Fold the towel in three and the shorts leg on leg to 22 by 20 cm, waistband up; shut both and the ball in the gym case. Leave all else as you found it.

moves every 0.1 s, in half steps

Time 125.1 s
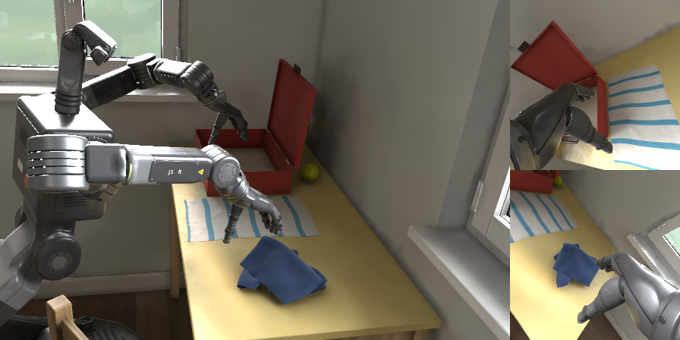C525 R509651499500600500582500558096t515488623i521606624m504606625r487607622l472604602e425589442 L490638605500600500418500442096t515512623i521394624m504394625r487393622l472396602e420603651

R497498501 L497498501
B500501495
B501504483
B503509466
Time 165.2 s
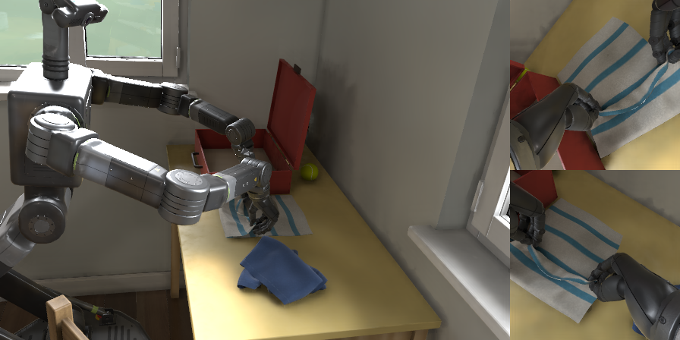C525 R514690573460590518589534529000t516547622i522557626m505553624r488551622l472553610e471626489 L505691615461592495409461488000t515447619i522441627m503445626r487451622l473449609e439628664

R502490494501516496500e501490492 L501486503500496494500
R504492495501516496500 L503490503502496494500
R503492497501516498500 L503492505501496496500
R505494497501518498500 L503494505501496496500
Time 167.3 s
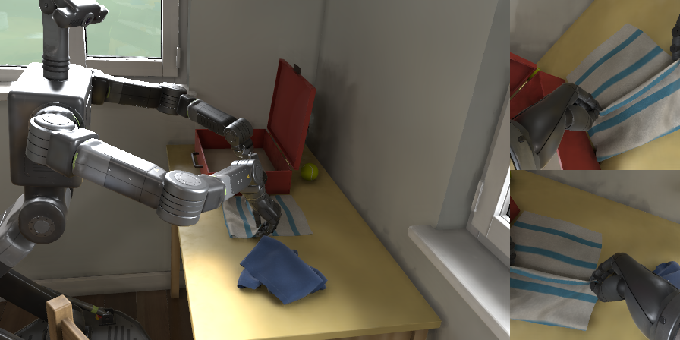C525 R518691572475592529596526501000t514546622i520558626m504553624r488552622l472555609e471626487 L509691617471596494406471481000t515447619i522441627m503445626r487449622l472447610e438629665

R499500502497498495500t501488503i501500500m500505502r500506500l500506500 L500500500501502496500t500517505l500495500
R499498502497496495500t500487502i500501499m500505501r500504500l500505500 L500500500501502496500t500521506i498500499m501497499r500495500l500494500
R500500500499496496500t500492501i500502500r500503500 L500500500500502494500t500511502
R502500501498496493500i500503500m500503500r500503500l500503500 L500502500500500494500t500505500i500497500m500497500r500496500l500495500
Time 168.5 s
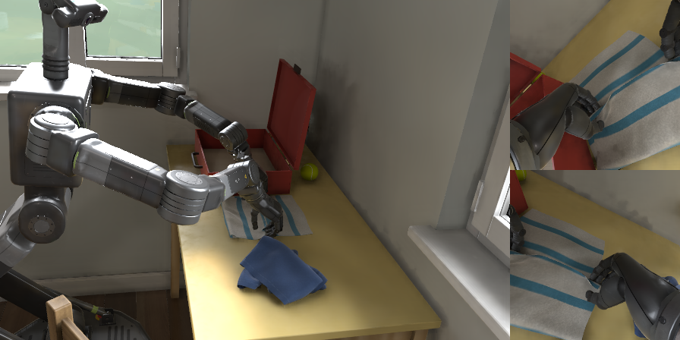C525 R521692573484596521598514511025t515527624i521567625m504567625r487567622l472569610e471626489 L511693618483598497403482482024t515473625i521434625m504433625r487433622l472431609e436630667

R505500504496492494500t500498500i500502500m500502500r500502500l500502500 L506500500501502492500t500502500i500498500m500498500r500498500l500498500
R505500504496492494500t500496500i500504500m500504500r500504500l500504500 L506500502500502494500t500505500i500496500m500496500r500496500l501496500
R506498506496492492500r500502500l500502500e505494510 L506500502502502494500t500502500i500498500m500498500r500498500
R509498505498492493500t500496500i500503500m500503500r500503500l500503500 L508498502502500492500t500504500i500497500m500497500r500497500l500497500
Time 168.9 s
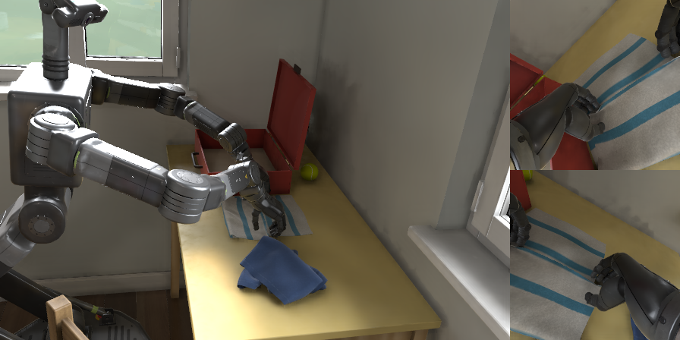C525 R523693573487597518598510516033t515523624i521571625m504571625r487571622l472573610e472626490 L513693618487599498402487483032t515477625i521430625m504429625r487429622l473427609e436630667

R509498505498492493500i500502500m500502500 L508498501501500492500
R511498506498492493500i500502500m500502500r500502500l500502500 L510496501501502492500i500498500m500498500r500498500l500498500
R511498506498492493500t500498500i500502500m500502500r500502500l500502500 L510498501502502494500t500502500i500498500m500498500r500498500l500498500
R511498506498492493500 L512498502502502494500
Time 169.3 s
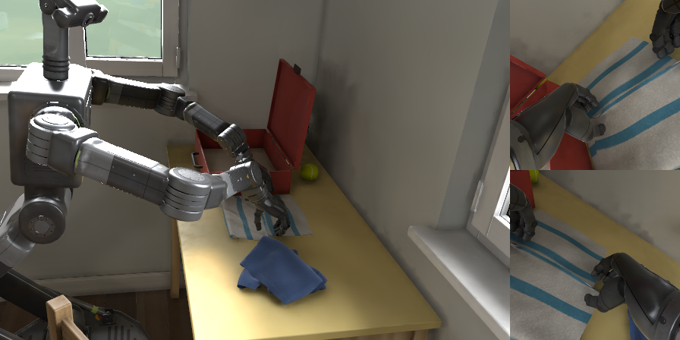C525 R525693574490598516597506522038t515520624i521573625m504574625r487574622l472576610e472625491 L516693618492600499402492484037t515479624i521427625m504427625r487426622l472424609e436631667

R513498506498492493500i500502500m500501500r500502500l500502500 L514498502501504492500t500502500i500498500m500498500r500498500l500498500
R514500509498492493500i500501500m500501500 L515498505501504492500m500499500
R514498509498490493500t501499500 L515498505500504494500m500499500
R514498509497490495500 L516498503502502494500
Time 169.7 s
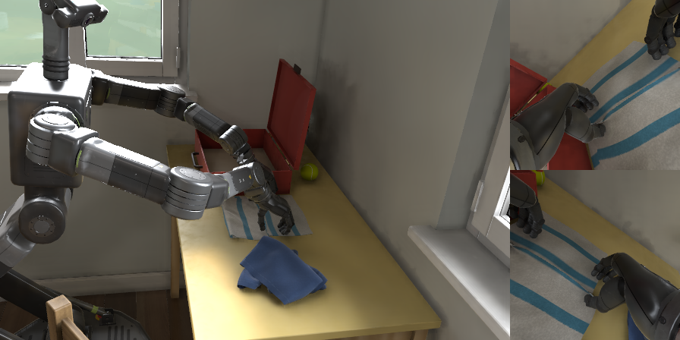C525 R528693576494599514596502528041t515519624i521575625m504575625r487576622l472577610e473626493 L519694619497600499401497486041t514481624i521425625m504425625r487424622l472423610e436632667

R517498505497492495500t500499500 L516498503502502494500
R517498507497492495500 L518498504501502496500
R517498507497492495500 L517498505499504496500
R518496508497490495500 L520494504
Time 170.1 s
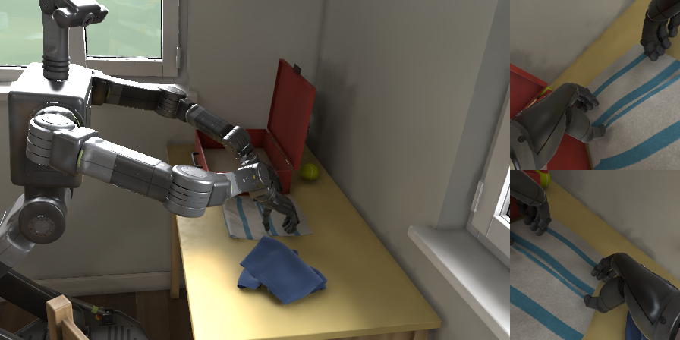C525 R532694577496599511594500533041t515519624i521575625m504575625r487576622l472577610e473625496 L523694620500600500401500488041t514481624i521425625m504425625r487424622l472423610e437632665

R521494507497490497500 L522494505
R523490507497490497500 L524490503501502498500
R523490507497490497500 L523490505501504498500
R523490505495490496500e505490523 L523490505e513488485
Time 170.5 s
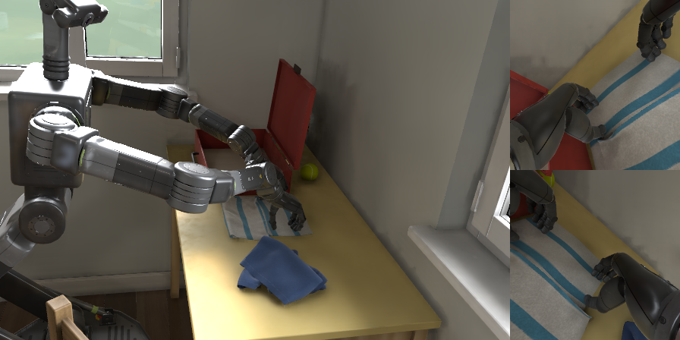C525 R536693578497600509592499539041t515519624i521575625m504575625r487576622l472577610e474625499 L527693621501600500401501490041t514481624i521425625m504425625r487424622l472423610e438631663

R525490508495490496500e506490527 L523490505
R525490508497492495500e504494527 L525490506501502498500
R525494508497492497500 L525494506
R523496505497492497500 L523496505501502498500
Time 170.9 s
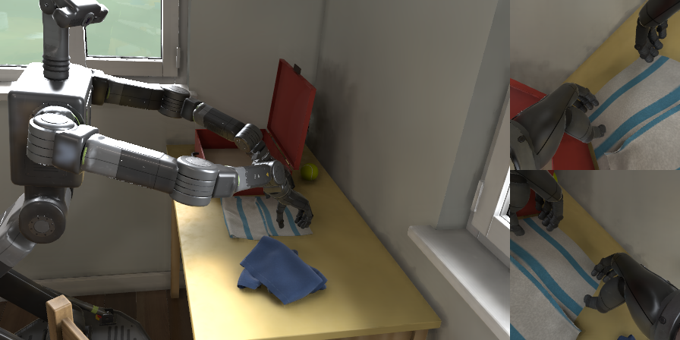C525 R542691580499600506589498545041t515519624i521575625m504575625r487576622l472577610e475623504 L533691622501600500400501491041t514481624i521425625m504425625r487424622l472423610e441629660

R523498505497492497500 L522498505
R522498505497494495500 L522498505499502497500
R519498506497494495500 L522498505
R517498505497494497500 L519500506
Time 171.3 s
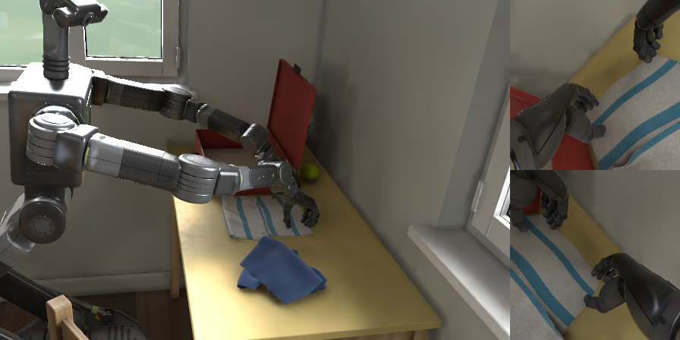C525 R547691581501600504586497550041t515519624i521575625m504575625r487576622l472577610e475624509 L538692623502600500400502493041t514481624i521425625m504425625r487424622l472423610e442630656

R517498505499496497500 L518498504501500498500
R515498505499496497500 L516498503
R513500504499496497500 L514500502501502498500
R511500504499496497500 L511500504
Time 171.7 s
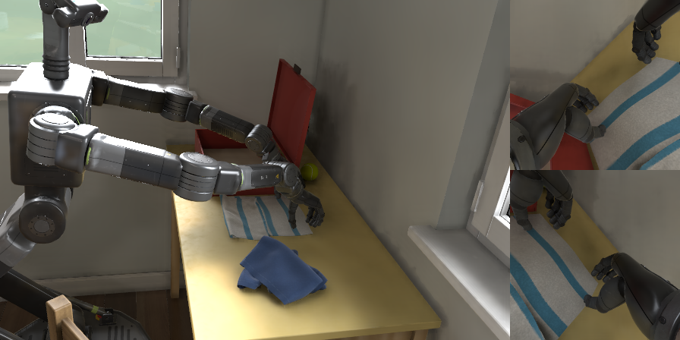C525 R551692582502600503585497553041t515519624i521575625m504575625r487576622l472577610e475625514 L542692624503600500400503493041t514481624i521425625m504425625r487424622l472423610e444630652

R510500501499498497500 L510500503
hold
hold
L497496501
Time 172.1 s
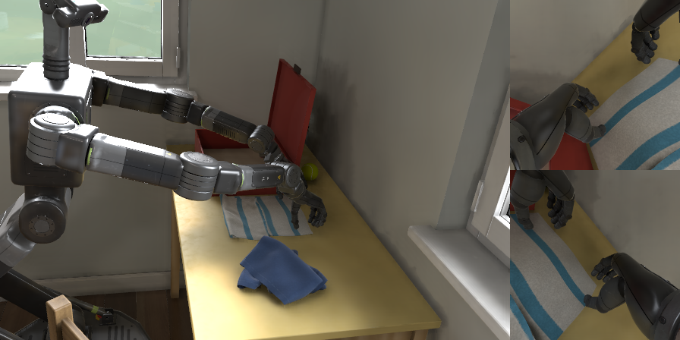C525 R553692582503600502584496554041t515519624i521575625m504575625r487576622l472577610e475626516 L544692624503600500400503494041t514481624i521425625m504425625r487424622l472423610e445630650

hold
hold
R497498501 L497498501
R497502501 L497502501
R497504501 L498504499
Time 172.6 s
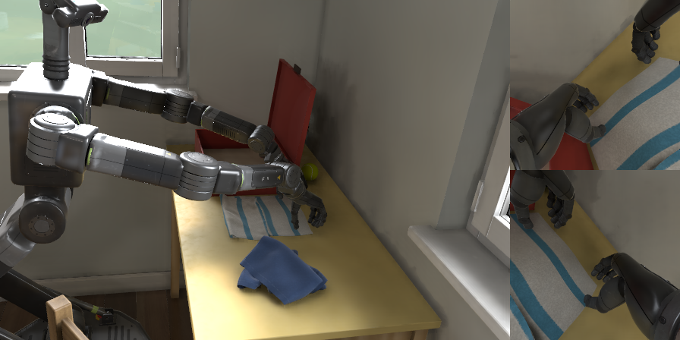C525 R553693582503600502584496554041t515519624i521575625m504575625r487576622l472577610e475626516 L544693624503600500400503493041t514481624i521425625m504425625r487424622l472423610e445630650

R498504499 L496504499
R498502499 L496502499
R496502499 L496504499
R496502499 L498504499
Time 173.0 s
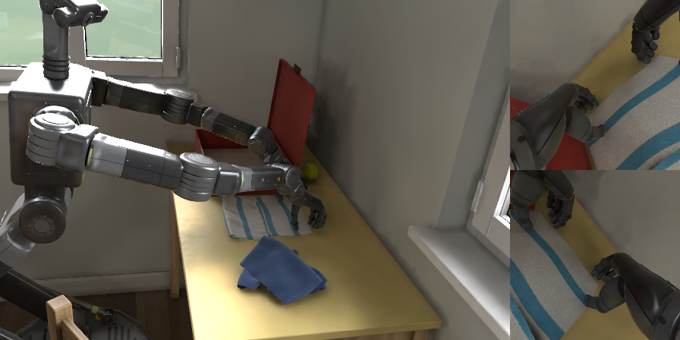C525 R553694582503600502584496554041t515519624i521575625m504575625r487576622l472577610e475627516 L544694624503600500400503493041t514481624i521425625m504425625r487424622l472423610e445631650

R498504499 L498502499
R498504499 L498502499
R498504499 L498504499
R496502499 L498504499
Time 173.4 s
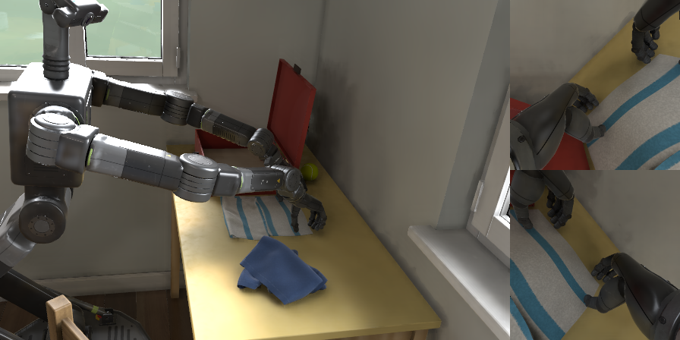C525 R553695582503600502584496554041t515519624i521575625m504575625r487576622l472577610e474628517 L544695624503600500400503494041t514481624i521425625m504425625r487424622l472423610e445631649

R496504499 L498502499
R496504501 L496502499
R498504499 L496504499
R497502501 L498504499
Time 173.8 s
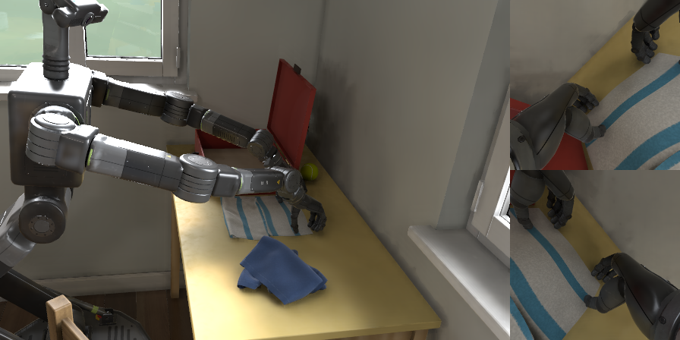C525 R553696582503600502584496554042t515518624i521575625m504575625r487576622l472577610e474628517 L544696624503600500400503494041t514481624i521425625m504425625r487424622l472423610e445632649

R498504499 L498504499
L498506499t501500500
R496504499 Lt501500500
R496506499t501501500
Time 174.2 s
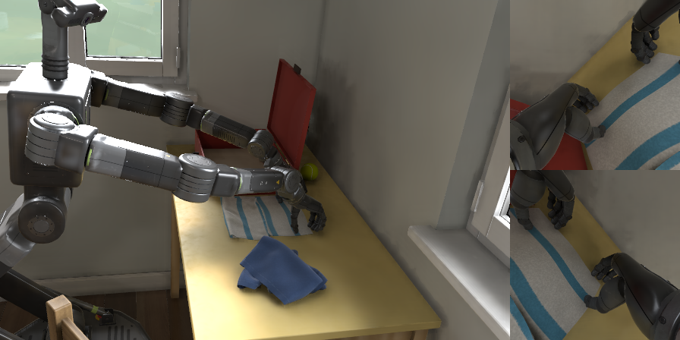C525 R553696582503600502584496554042t514518624i521575625m504575625r487576622l472577610e474629518 L544696624503600500400503494042t514482624i521425625m504425625r487424622l472423610e445632648

Lt502500500
Rt501503500i500499500m500499500r500495500l500496500 L496504501t501497500i500501500m500501500r500505500l500504500
R494506498t501514498i500494499m500496499r500494500l500494500 L494504500t502486498i499506499m500503499r500506500l500505500
R492504498t501504500i500496500m500495500r500496500l501497500 L492504499t503476495i499512498m500506499l500505500
R492504498t501503500i500498500m500499500r500497500l501497500 L491504501t504464487i499519495m500511497r500503500l500503500
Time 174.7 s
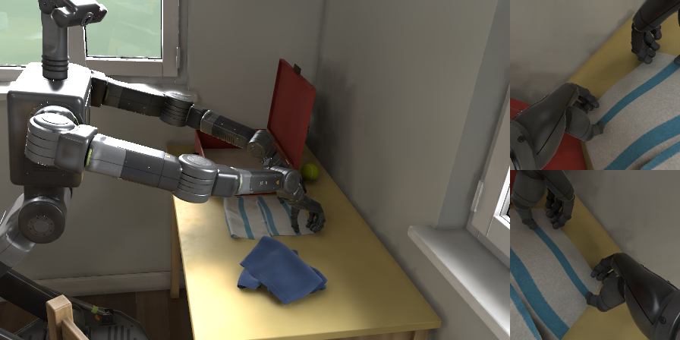C525 R552696582503600502584496554031t515526623i521571625m504572625r487570622l472573610e474629517 L543697624503600500400503494024t516469623i521431624m504428624r487430622l472427610e445633648

R492502498t502512497i500493499m500496499r500496500l500496500 L491502501t504469486i500518495m500512497r500504500l500504500
R490504497t500501501i500497500m500496500r500498500l500497500 L492500499t503479490i500515496m500511498r500506500l500506500
R490502497t500500502i500497501r500497500l500497500 L492500499t502486493i500515495m500508498r500506500l500506500
R491502495t500497502i500499501m500497501 L490502499t502491497i499514496m500505500r500506500l500506500
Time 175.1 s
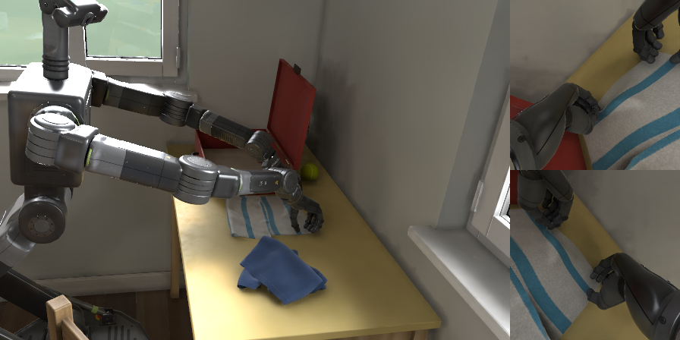C525 R551696582503600502584496554021t515531623i521567625m504568625r487567622l472569610e474628515 L542697624504600500400504494000t517448616i521441623m504441622r487436622l472434610e444633650

R491504495t500500501i500496500m500496500r500496500l500496500 L489502501m501504500r500506500l500506500
R491504495t500499501i500498500m500498500r500496500l500496500 L490504499t501494498i499512496r500505500l500505500
R490504497t501510497i500493498m500497499r500495500l500495500 L492506499t502491496i500514495m500503500r500504499l500505500
R490504497t503526489i499484495m500493497r500496500l500496500 L490506499t501493497i500513496r500503499
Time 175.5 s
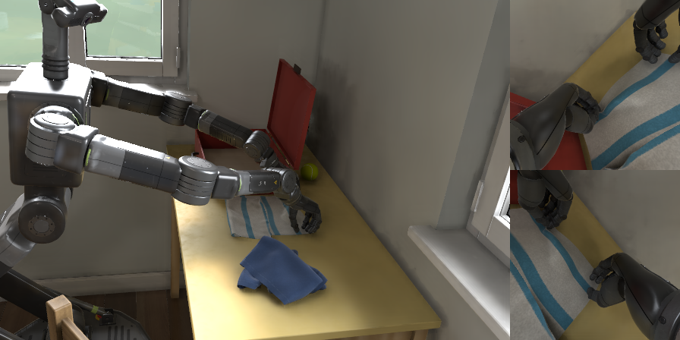C525 R550696581504600502584496554015t515534623i521564625m504565625r487563622l472565610e474628514 L541697624504600500400504493000t516448617i521441624m505444622r487442622l472440610e443633652

R491504495t504527487i499484494m500491497r500497500l500497500 L490506499t503483490i499519493m500505499
R493502496t504527484i499484493m501490496r500498500l500497500 L487506500t503482489m500505498r500502500l501502500
R493500496t504522487i499483493m501493498r500498500 L487506500t504479487i498521491m500506498r500502500
R492500498t500484507i501504502m500504503r500497500l500497500 L487506500t504478487m500506498r500502500l500502500
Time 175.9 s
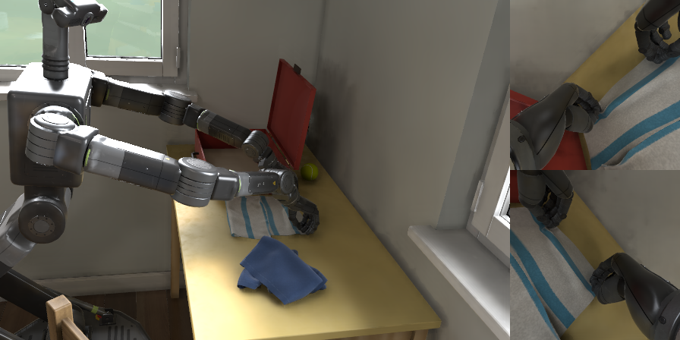C525 R549697581504600502584496554000t515552617i519557623m505555622r487559622l472560610e474628512 L540697624504600500400504493000t516446617i522443624m504448622r487445621l473443610e443633654

R492502498t500488508i502501502m499501504r500494500l500494500 Li498522490m501505498r500502500l500502500
R494502498t500491506i502499501m499500502r500494500l500494500 Lt505480487m501505498r500502500l500502500
Rt500500502i501498501m500497501r500494499l501493499 Lt505479487i498523490m501506498r500502500l500502500
R500498500500500500500t500501501i500496500m500495500r500494499l501494499 L499498502500500500500t500511507i500503500m500499503r500504500l500506500
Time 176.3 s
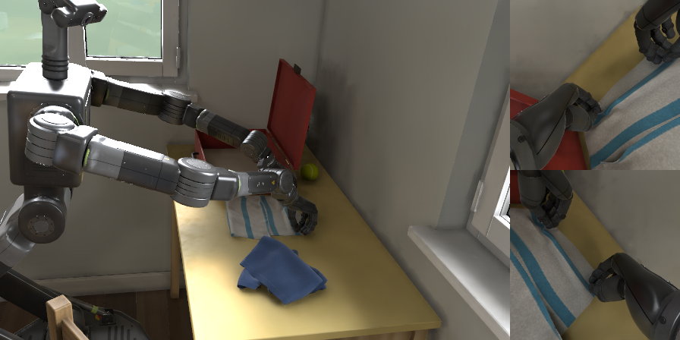C525 R548696581504600502584495554000t515544623i521557625m504556625r487552622l472553609e474628511 L539697623504600500400504494000t516445617i521443625m504449622r487448621l472446610e442633654

Rt500502501i500495500r500495500 Li500504500m500500503r500505500
Rt500503501i500495500m500495500l500498500 L499500497t499509506i499505500m499501502
Rt500504500i500494500m500495500 Lt499505504i499507500m500503501
Ri500493499m500494500 Li499508499m500504500
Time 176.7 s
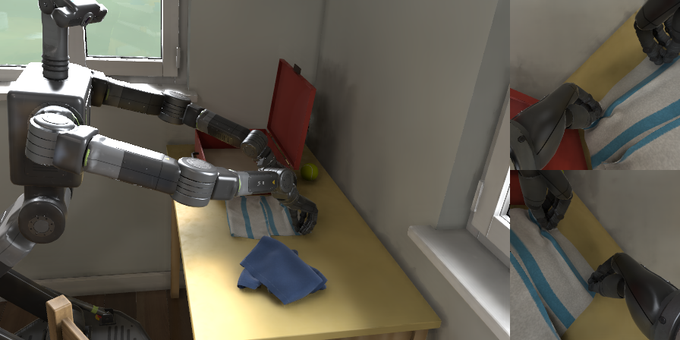C525 R549696581504600503584495554000t514544625i521554626m504551626r487547622l472549609e474628511 L540696623504600499400504494000t515449622i522443627m504450625r487452621l472451610e442633654

Rt501509497m500497498 Lt500503501i499511497
Rt503526489i498485494m501493496 Lt501488495i498517494m500506497
R496502499t506541478i497478489m502490493 Lt504471485i497525490m501510495r500501500
Rt508546472i497474486m502488493 Lt506460475i496531485m502513493
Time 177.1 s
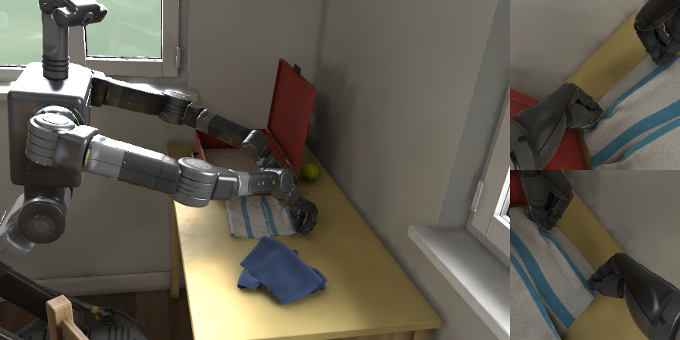C525 R549696581504600502584495554000t513548624i521552626m503548625r487547622l472549609e474628511 L540696623504600499400504494000t514449623i522445627m503453625r487453621l472451610e442633654

Rt508543473 Li496531485m502512493
Rt508539475
Rt508534477i497476487
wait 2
R498496499 L498498499
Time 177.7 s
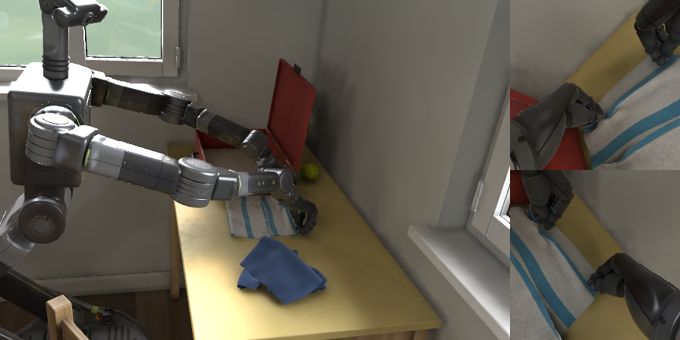C525 R549696581504600502584495554000t513556621i521550625m502547624r487547622l472549609e474628511 L540696623504600500400504494000t514446622i523447626m504453625r487453621l472451610e442633654

R498494499 L498494499
R498490499 L498490499
R498486499 L498486499
R498484499i497476487 L498484499502500501500
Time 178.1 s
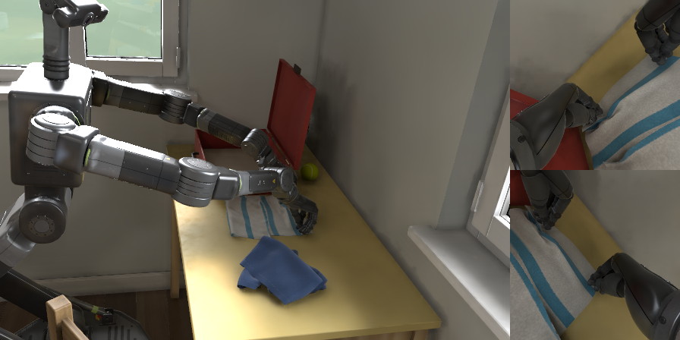C525 R549695581504600502584496554000t513556621i521551625m502547624r487547622l472549609e474627511 L540695623504600500400504494000t514446622i523447626m504453625r487453621l472451610e442633655

R499486502t508532478i497477488m503490494r500501500 L498486499t507466478i495527487m501511493r500499500l500499500
R499490502499500502500t505515491i498490495m502499498r499509501l498508502 L498490499t504483490i497515494m500501497r499491502l498492501
R499492502t503484502i500511500m500516501r499519501l498519502 L498494499t501515501i499494499m500484500r499479502l498481501
R501494504497500501500t501463503i501520501m501526501r499526500l500525500 L502494501499500502500t501531503i499478499m499471502r498471501l500475500
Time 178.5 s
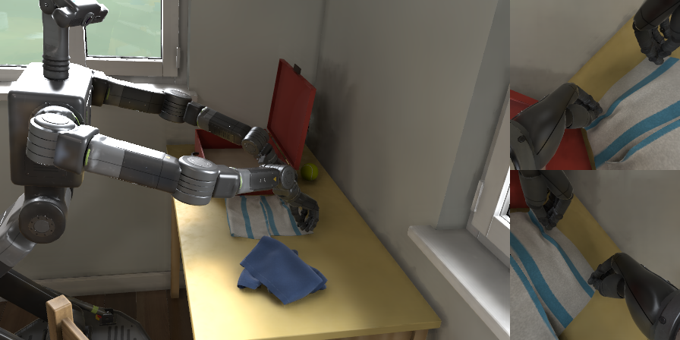C525 R549694581503600502584497554000t514556619i522554625m503553623r486561623l470562611e475627511 L540694623503600500400503494000t515448621i523443627m504447624r486438623l470438611e443632655

R503494505497500501500t501465504i502523502m500521502r501517499 L504494499t501536504i498480499m500474502r500480499
R502496507t500466503i500520502m501516501r501510499 L504496499499500502500t500527502i499484499m500484500r502490498
R501496504499500502500t500486500m501507500r501505499l501506499 L503498499499500502500r502497499l501494499
R499498502i499503499
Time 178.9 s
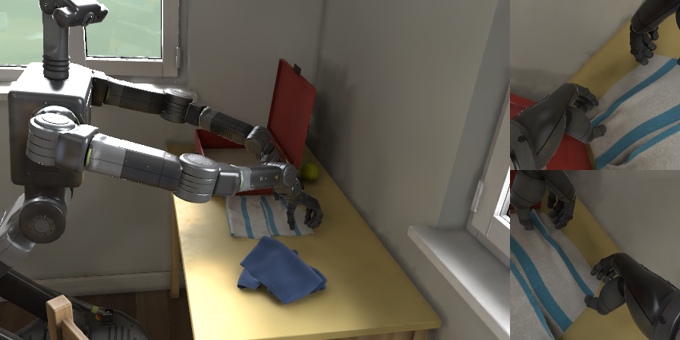C525 R550693582501600501584498554044t514518623i522577627m504575626r487576621l472578609e475626514 L541693623502600500400502494043t515482625i521424625m504423625r487423622l472422610e444631653

Rr500502500
hold
Rt501501501i499500499
Rt501501501
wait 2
R500500500 L500500500
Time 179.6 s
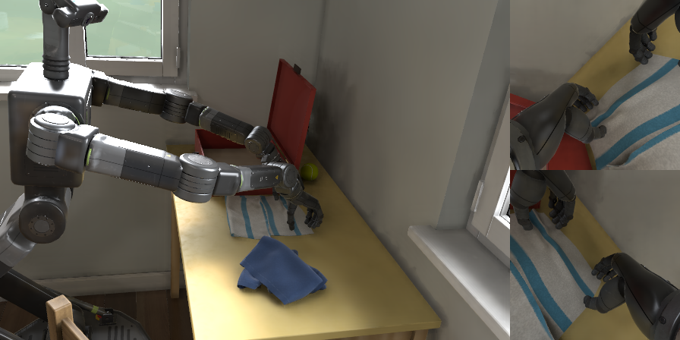C525 R550693582501600501584498554045t515517625i521577625m504576626r487577622l472579609e475627514 L541693623502600500400502494044t515483625i521423625m504423625r487423622l472420609e444631652

R502504501 L502502501
R501506503 L504506501
R503506503 L504508501
R502506501 L502508501
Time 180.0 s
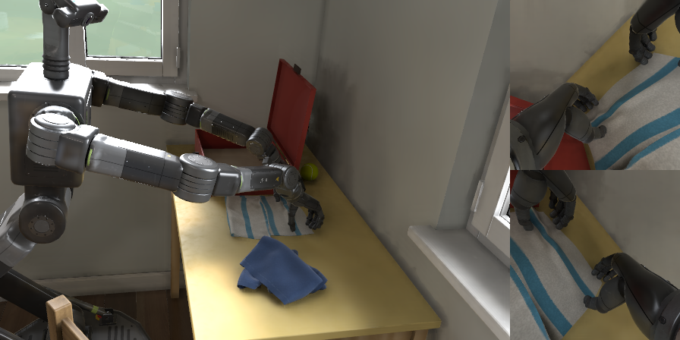C525 R551695583501600501584498554045t515517625i521577625m504576626r487577622l472579609e474628516 L542695624502600500400502494045t515483625i521423625m504423625r487423622l472420609e444632651

R501508498 L498506499
R496508499 L498506499
R496508499 L498508499
R496508499 L498508499
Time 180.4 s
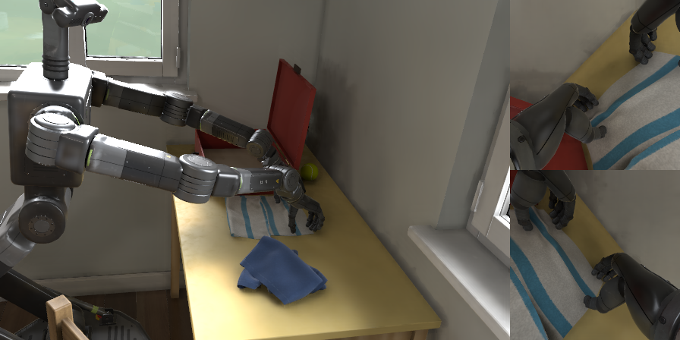C525 R551696583502600501584498554045t515517624i521577625m504576626r487577622l472579609e474629517 L542696624502600500400502494045t515483625i521423625m504423625r487423622l472420609e444633649

R498510499 L496510499
hold
hold
hold
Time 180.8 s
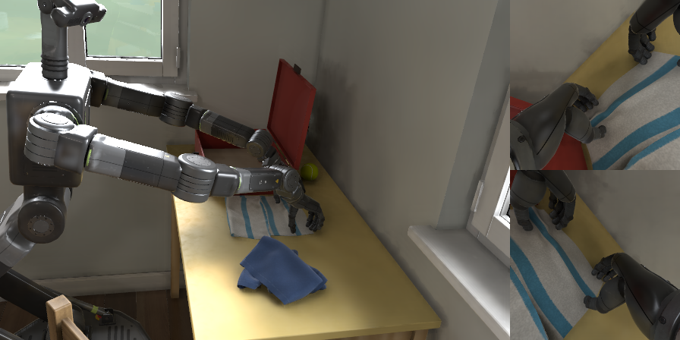C525 R551696583501600501584498554045t514517624i521577625m504576626r487577622l472579609e474629518 L542696623502600500400502494044t515483624i521423625m504423625r487423622l472420609e445633649

hold
Rm500501500 Lm501500500
Rt501500500 L497508501
R496508499
Lt501501500
Rt502500500
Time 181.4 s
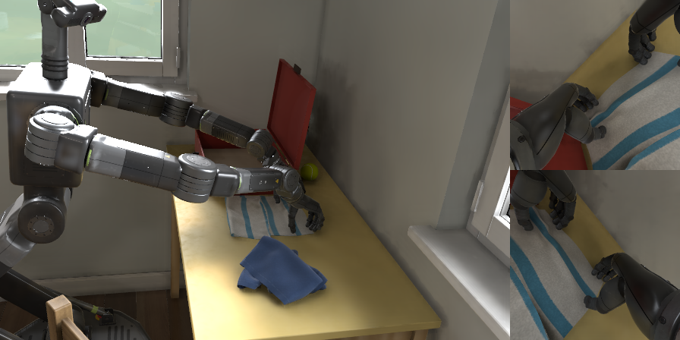C525 R551696583501600501584499554045t514517624i521577625m504577625r487577622l472579609e474629518 L542696623501600500400501494045t515483624i521423625m504423625r487423622l472420609e445633649

Rt502499500
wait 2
Lm499500500
R498508499499500502500m500501500 L497508501501500503500
R498508499499500504500t502500501 L497508501501500504500
R498508499497500503500 L497508501501500504500
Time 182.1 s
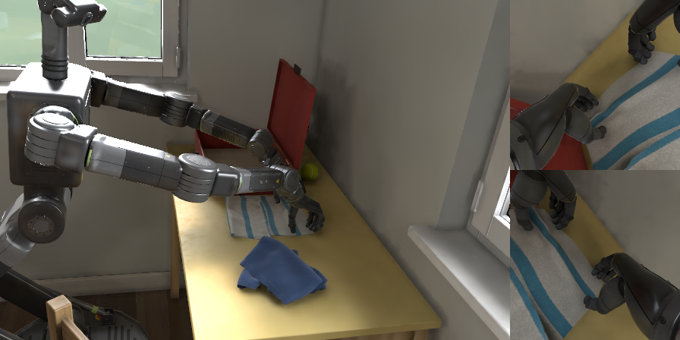C525 R551696583500600500584500554045t515517624i521577625m504577625r487577622l472579609e474629519 L543696624500600500400500494045t515484624i521424625m504424625r487423622l472420609e445633648

R496508499497500503500t502500501m500501500 L497508501501498504500t501500501m500499501
hold
Rt502500500
R496510499 Lt501499500i499499501
Ri500499501 L496510501499500502500i499498501m500498501
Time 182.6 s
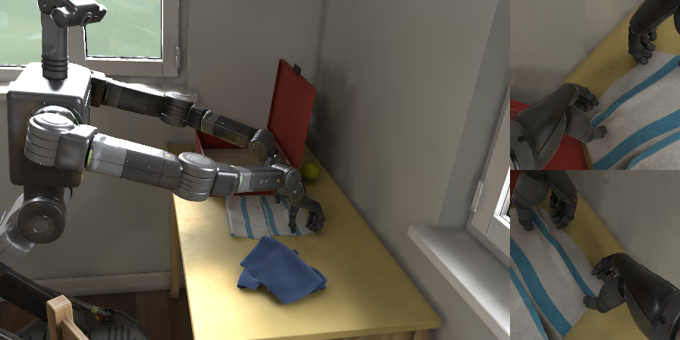C525 R551696583499600500584501554045t515517625i521577625m504577625r487577622l472579609e474629520 L543696623499600500400499493044t515484625i521424625m504424625r487423622l472420609e445632647

Rm500501501
L495510503t500500499
Lm501498501
Lt499500500
Ri500501500 Li500497500m501497500
Rt499500500
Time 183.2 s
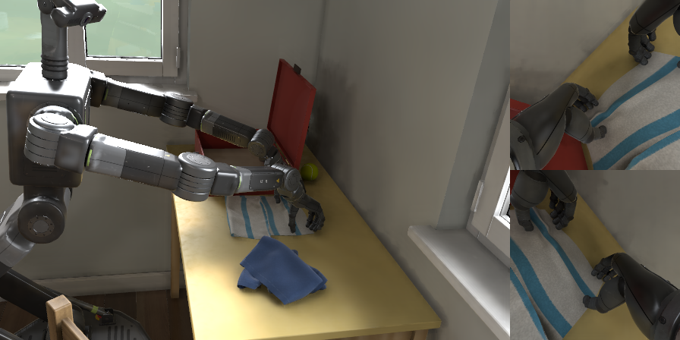C525 R551696583500600500584500554045t516517625i521576626m504577625r487577622l472579609e474629520 L543696623500600500400500493045t515483625i521424625m505423625r487423622l472420609e445632647

R497510497499500502500t499501500i500499500m500500501l500499500 Lt500499500i500499501m500499501r500501500
Rt499507499i500496500m500499500r500494500l500494500 L496508501502500501500t500493499i500503500m499501500r500506500l500506500
Rt500520496i500489498m500495499 Lt501478495i500511498m499506499
Rt502532491i500483496m500491498r500494500l500495500 L495510503t503467490i500518496m500510498r500505500l500506500
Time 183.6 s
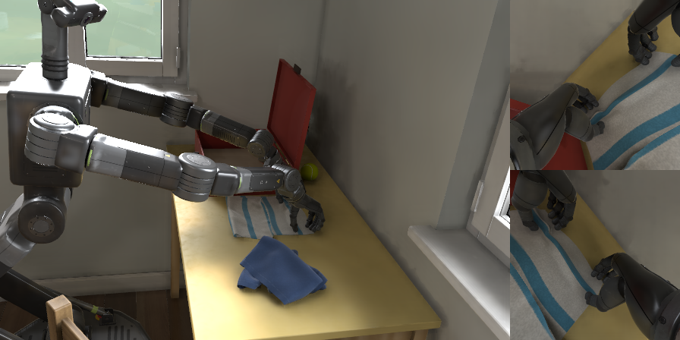C525 R552696583500600500584500554027t516530622i521570624m504573624r487572621l472574609e474629520 L543697624501600500400501493025t516469622i521430624m504427624r487428622l472426609e445633647

Ri500484496m500491498r500496500l500496500 Lt502475492m500509498r500504500l500504500
Rt502516494i499488497m500492499r500495500l500495500 Lt502485495i500511498m500508499r500505500l500506500
Rt500500501i500496500m500496501r500494500l500494500 Lt500500502i500504500r500506500l500507500
R495504496t499493504i500500501r500494500l500494500 L494506500499500502500t499506503i500502500m500502501r500506500
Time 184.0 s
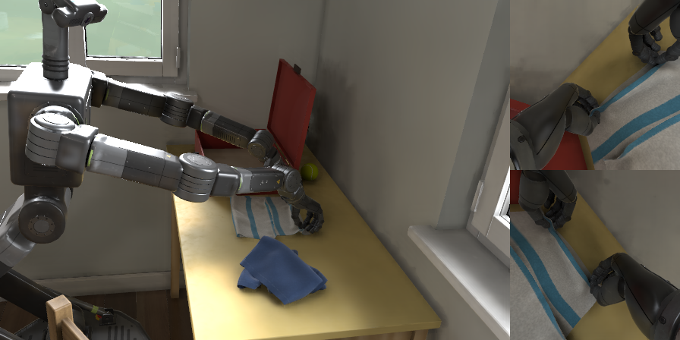C525 R551697583500600500584500554000t517547617i521558622m504564623r487565622l472567609e474629520 L543697624500600500400500493001t517453618i521439623m504436623r487435622l472433609e445633647

R495506496t499490505i500501502r500495500l500495500 L494508500t498508504i500502501r500506500l501505500
R495508496t499491504m500500501r500496500l500496500 Lt499508503i500500501m500500501
R495510496t499493503i500503502m500500502r500497500 L495510503t499507503i500498502l500503500
Rt499495502l501498500 Lt499514503i500491502m500495502r500493500l500493500
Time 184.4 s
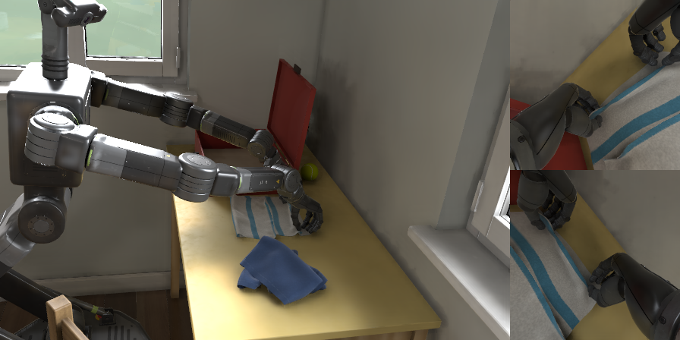C525 R551697583500600500584500554008t516538622i520558624m504563624r487560622l472563609e474629520 L543697623500600500400500494008t516462622i521440624m504437624r487439622l473437609e445633647

Rt499495502r500498500l501498500 Lt499515503i500486502m500491502r500490500l500491500
R500500500500500500500 L500500500500500500500i500484502m500490502r500491500l500491500
Ri500502501m500500501r500498500l500498500 Lt500509501i500486502m500491502
Lt500507500i500490501m500494501
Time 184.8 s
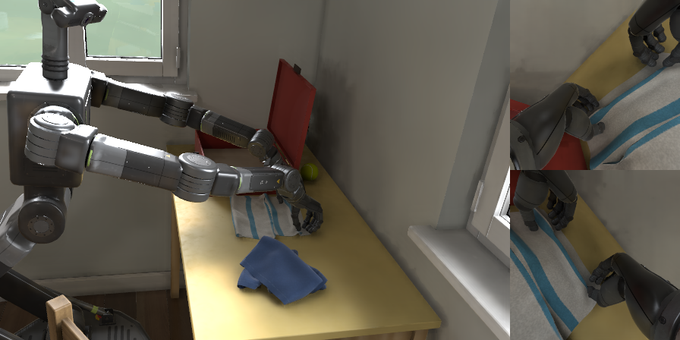C525 R552696583500600501584500554010t516536623i520560624m504562625r487558622l473560609e474629520 L543696623501600500400501494035t515477625i521426626m504427625r487429622l472427609e445633647

Rt500498501m500500501
Ri501500500r500499500l500499500 Lt500501500i500497500
Lt500498500i500499500
Rr500499500l500499500 Li500501500m500500501
Rt499498501 Li500502500
Rt499497501 L496504501500500500500i500503500m500501500
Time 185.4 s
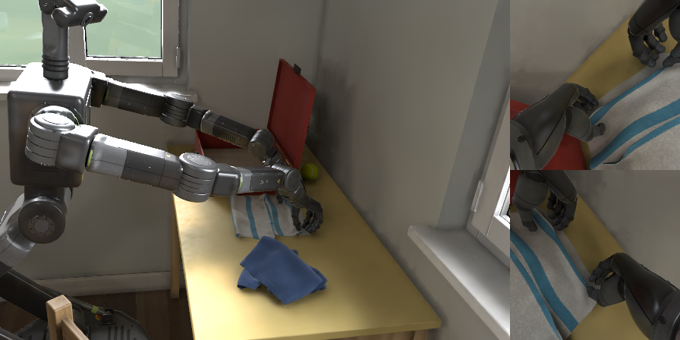C525 R552696583500600501584500554009t516536623i521559624m504561625r487557622l472559609e474629520 L543696623501600500400501494037t515478624i521424626m504426626r487429622l472427609e445633648

Ri500500501r500499500 Li500503500
Rl500499500 Li500503500m500501500
Rm499500500 Li500503499m500501500
Rt499498501m500499500r500499500l500499500 Li500503499m500502500
L496506501
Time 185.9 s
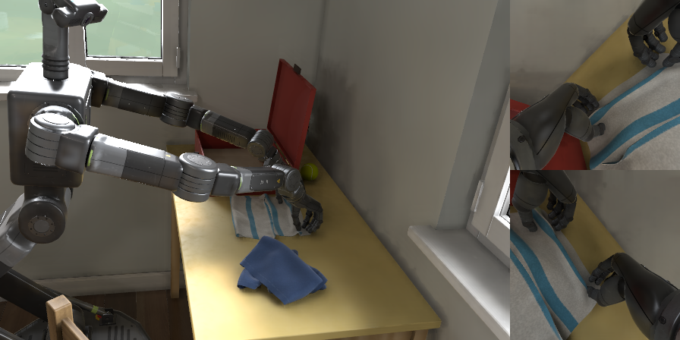C525 R552696583500600501584500554009t516536624i521559625m504561625r487555622l472557609e474629520 L543696623501600500400501494034t515477624i521429625m504428625r487429622l472427609e445633648

Rl500499500
Ri500499500m500499500r500499500 Lm500501500
Rt499498500l500499500 Lt500499500
hold
Rt499499500
hold
L497504501
hold
Li500500501
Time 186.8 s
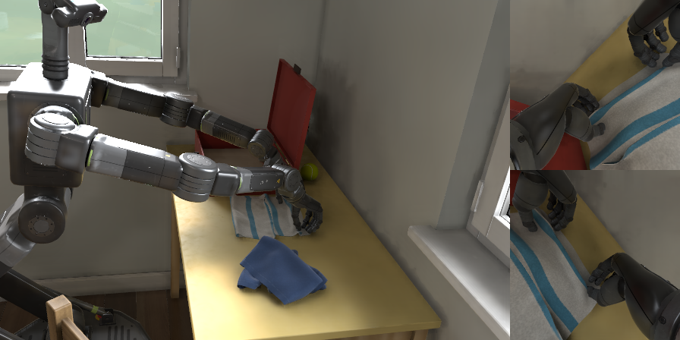C525 R552696583500600501584500554008t516536624i521558625m504560625r487554622l472556609e474629520 L543696623501600500400501494033t515477624i521429625m504429625r487429622l472427609e445633647

hold
Lt501499500
hold
Li500499500m500500501
L496506501
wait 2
Li500499500
Lm500499500
L496504501
Li500499500
hold
Lt500500501
hold
L496506501
Lt500501500
L496506501
L497504501i500501500
Lt500496500i500505500m500505500r500505500l500505500
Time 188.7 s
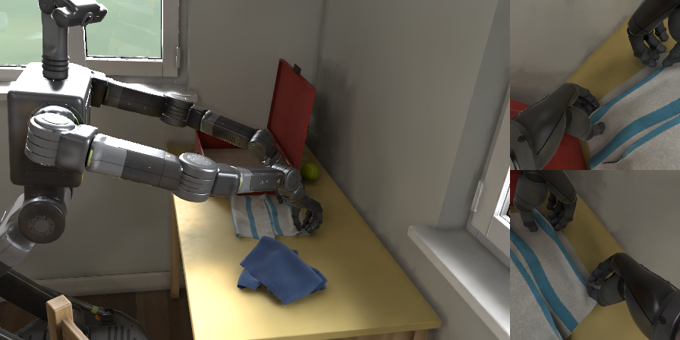C525 R552696583500600501584500554008t516536624i521558625m504560625r487554622l472556609e474629520 L543696623501600500400501494032t515476625i521429625m504429625r487429622l472427609e445633648

hold
L496506501t500493499i500502500m500501500r500505500l500505500
Lt502476493i499510497m500505498r500505500l500505500
L496504501t504463485i499518494m500509497
